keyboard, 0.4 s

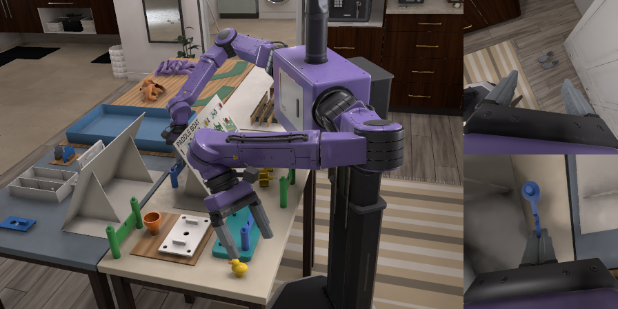R -258 886 1509, -7 98 -20, -95 0 31, 5. L -7 629 729, 36 82 -45, -78 -1 -63, 80. Base. Camera 963, -4 50 87, 100 7 0

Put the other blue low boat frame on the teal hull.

R> a19 r100 w7 x5
